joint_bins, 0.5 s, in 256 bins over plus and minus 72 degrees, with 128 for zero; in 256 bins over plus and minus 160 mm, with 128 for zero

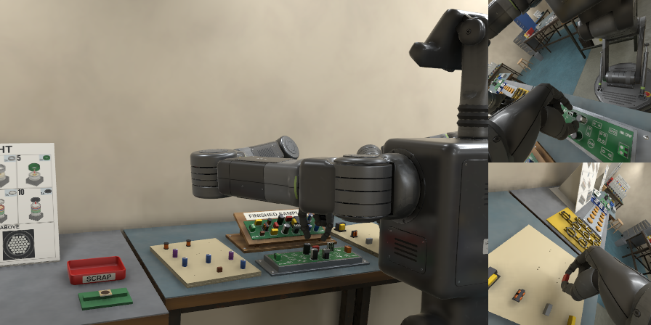R joints 102 31 -108 93 73 -104 143, 523 -230 860, 0 0 -100, 14 -99 0, 5, tips 15 31 124, 16 59 125, 7 45 63, -10 42 56, -22 42 51. L joints 88 30 -85 87 121 -82 -78, 431 57 884, -2 -1 -100, 67 74 -3, 13, tips 15 -27 124, 16 -67 125, 6 -44 74, -10 -40 66, -21 -39 60. Torso joints 233. Camera -658 727 1301, 90 -38 -19, -38 -92 6

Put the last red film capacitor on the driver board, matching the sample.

132 117 130 144 122 133 115 0 128 128 128 128 128 128 128 128 128 128 128 128 128 128 128 129 152 129 142 128 136 139 26 128 129 128 128 127 129 128 128 128 128 128 129 128 128 128 129
